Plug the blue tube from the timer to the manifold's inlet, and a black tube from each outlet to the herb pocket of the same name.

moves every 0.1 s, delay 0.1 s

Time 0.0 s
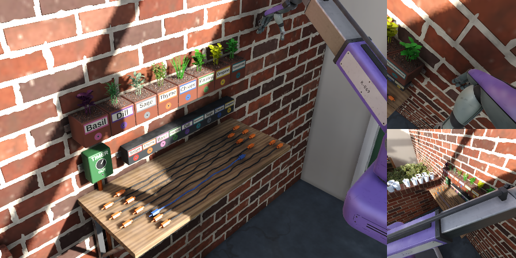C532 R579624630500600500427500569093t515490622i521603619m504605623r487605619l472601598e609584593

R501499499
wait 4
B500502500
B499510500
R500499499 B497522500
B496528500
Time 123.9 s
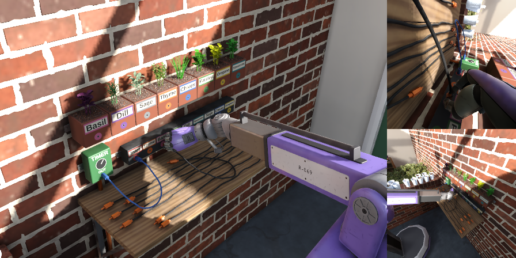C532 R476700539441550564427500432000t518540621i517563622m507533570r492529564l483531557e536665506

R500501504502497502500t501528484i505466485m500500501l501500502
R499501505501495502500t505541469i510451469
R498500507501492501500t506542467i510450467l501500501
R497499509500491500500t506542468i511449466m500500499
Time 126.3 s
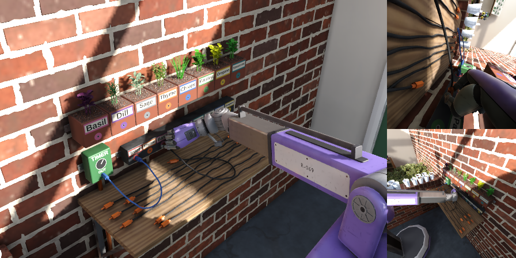C532 R475700543429548552441500419000t524549615i515574623m507533570r492529565l482530557e537667519

Ri500501500r500500501
Ri500499500
hold
R500499498500500499500t500502499i500498500
R501498496497503497500i500497500
R503497494494505494500t500503499i500497500
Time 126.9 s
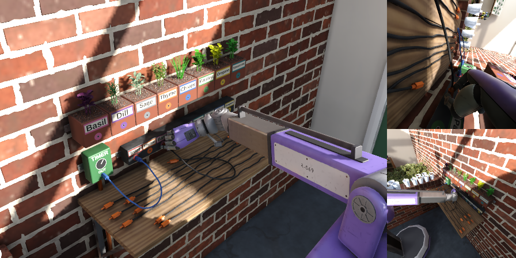C532 R475701542430549552441500419000t523547615i515573623m507533571r492529566l483530558e536667518

R504496492492507492500i500497500
R504495492492507491500t500505498i500497500
R504495492492507491500i500497500
R504495493492507491500t500507497
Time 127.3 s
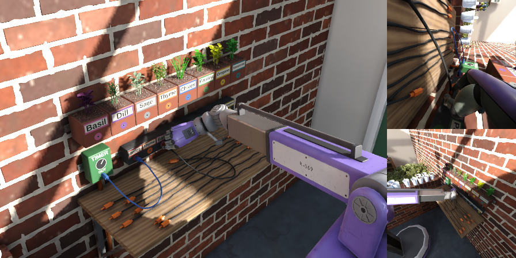C532 R477700540440561552434499425000t523546617i515571623m507533571r492529566l483530558e535662515

R505495493491508491500t500508496
R504495493491508491500t500507495i500498499
R504495493492507491500
R504496493492506492500t501506495i500498499
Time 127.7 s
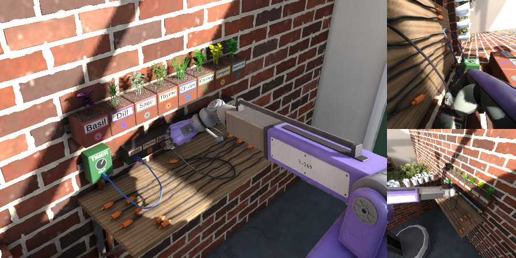C532 R479699537453573549427499432000t523550615i515569623m507533571r492529566l483530558e533656512

R503497495495504494500t500501498i499500500m500500503r500500502l500500502
R502498497t496491504i500501501m500501508r499501505l500501505
Rt493480508m500501506r499501506l500500505
Rt492476508i500499500m500503511r499501506l500501509
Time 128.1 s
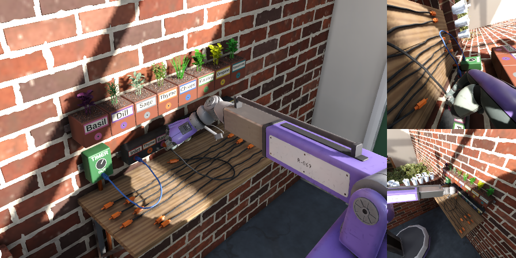C532 R480699536460579547424500435000t521547614i515569623m507533575r492530569l483531560e531653511

Rt495483506i500499500r500502504l500501505
Rt498491503m499502507r500501503l500501505
Rt500496501i500502500r500501503l500502504
Rt500497500i500503500m500501503l500501502
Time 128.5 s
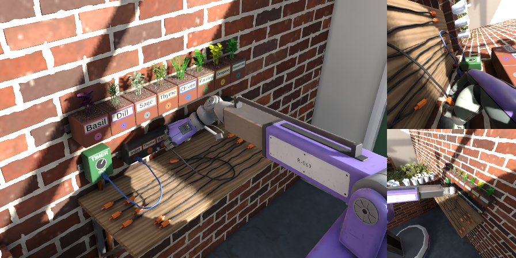C532 R480699536460579547424500435010t515527622i515568623m506535584r492531575l482531567e531653511

Rm500501502l500501502
Rr500500501l500500502
hold
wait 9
R501502500500501500500
